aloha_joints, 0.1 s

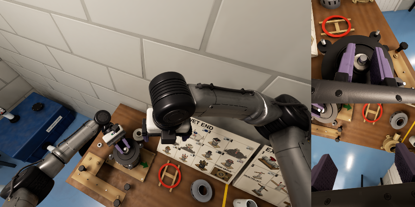R joints 78 20 -66 121 91 -113 100, 378 -32 490, 0 0 -100, 0 -100 0, 94. L joints 38 30 -56 74 112 -100 75, 421 140 199, -69 -61 -40, -66 75 0, 27. Torso joints 520. Base. Camera 230 -1 876, 54 -1 -84, -2 -100 0
[0.667, 0.529, -0.972, 1.286, 1.955, -1.737, 1.304, 0.28, 1.366, 0.340, -1.152, 2.118, 1.582, -1.968, 1.738, 1.00, 0.520, 0.000, 0.000, 0.000]

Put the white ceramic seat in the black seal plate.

[0.668, 0.526, -0.973, 1.280, 1.959, -1.741, 1.306, 0.44, 1.366, 0.340, -1.152, 2.118, 1.582, -1.968, 1.738, 1.00, 0.520, 0.000, 0.000, 0.000]
